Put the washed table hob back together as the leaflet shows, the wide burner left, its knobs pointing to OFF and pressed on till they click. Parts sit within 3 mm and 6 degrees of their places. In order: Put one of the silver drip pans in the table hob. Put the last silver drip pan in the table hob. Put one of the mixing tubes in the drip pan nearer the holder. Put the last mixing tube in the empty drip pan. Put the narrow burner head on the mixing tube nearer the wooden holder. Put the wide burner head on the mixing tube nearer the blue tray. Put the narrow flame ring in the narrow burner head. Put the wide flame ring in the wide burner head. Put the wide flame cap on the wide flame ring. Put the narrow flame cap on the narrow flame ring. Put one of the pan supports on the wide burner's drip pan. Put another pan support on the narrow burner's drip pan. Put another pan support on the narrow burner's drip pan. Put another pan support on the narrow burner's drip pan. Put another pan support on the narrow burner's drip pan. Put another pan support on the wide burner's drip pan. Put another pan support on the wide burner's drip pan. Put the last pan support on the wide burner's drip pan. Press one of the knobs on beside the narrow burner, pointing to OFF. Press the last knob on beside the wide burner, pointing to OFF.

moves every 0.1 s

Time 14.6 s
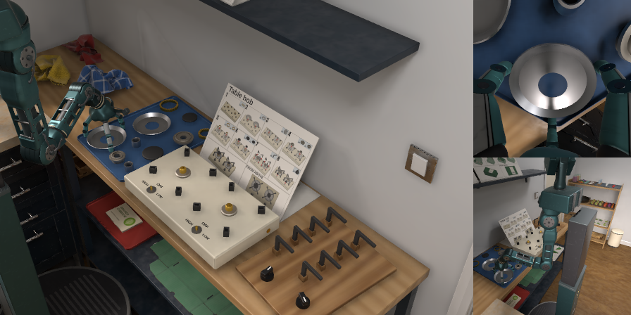C539 R382828691500600500436500423142t500422652i571541652m432539652e346786618

Rt500504502i489494503m509495503
Rt500508503i484490504m515491504
Rt500510503
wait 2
R500489499501503500500
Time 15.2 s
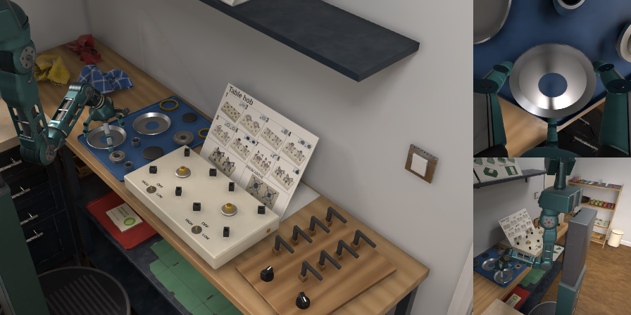C539 R382828691500600500436500423139t500423654i568539653m433539653e346786618

R501477498503508500500m514492503
R504467496505521499500i486491503
R508463492506533498500
R511465489509540498500
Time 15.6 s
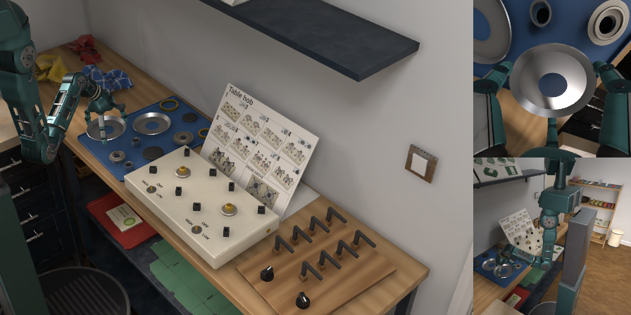C539 R384814689504600508414507449139t500423654i568539653m433539653e346786619

R513470487511543498500
R515476485513544499500
R516480485516544499500
R517484483518544499500
